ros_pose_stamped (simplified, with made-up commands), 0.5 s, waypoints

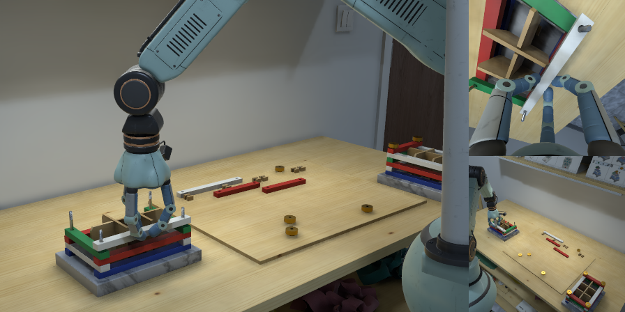R 432 349 90, 4 -2 -100, -100 1 -4, 18, tips 0 -20 147, 12 10 146, -12 10 145. Base. Camera -402 884 514, 71 -64 -28, -66 -75 1
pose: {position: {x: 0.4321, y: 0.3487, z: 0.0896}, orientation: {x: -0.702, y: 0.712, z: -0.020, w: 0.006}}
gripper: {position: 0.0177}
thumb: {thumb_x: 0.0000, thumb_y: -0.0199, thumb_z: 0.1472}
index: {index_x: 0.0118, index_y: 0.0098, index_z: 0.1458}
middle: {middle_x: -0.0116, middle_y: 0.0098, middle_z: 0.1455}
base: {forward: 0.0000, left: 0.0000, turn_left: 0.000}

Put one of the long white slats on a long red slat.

pose: {position: {x: 0.4321, y: 0.3487, z: 0.0856}, orientation: {x: -0.702, y: 0.712, z: -0.020, w: 0.006}}
gripper: {position: 0.0028}
thumb: {thumb_x: 0.0000, thumb_y: -0.0169, thumb_z: 0.1452}
index: {index_x: 0.0137, index_y: 0.0079, index_z: 0.1448}
middle: {middle_x: -0.0136, middle_y: 0.0079, middle_z: 0.1445}
